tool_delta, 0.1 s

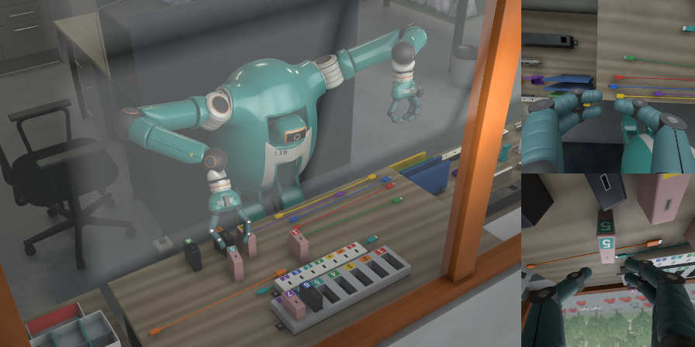R -121 1111 1326, 19 85 -50, 94 0 35, 46, tips 0 -32 145, 12 31 146, -12 31 147. L 439 987 1765, 8 99 -13, -85 0 -53, 14, tips 0 16 130, 12 -15 131, -12 -15 131. Base. Camera 1233, -2 55 83, 100 4 0

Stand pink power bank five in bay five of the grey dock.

R504500506500500500498t500504499i500497499m500497499 L500500500t500500500i500501500m500501500 B500500500
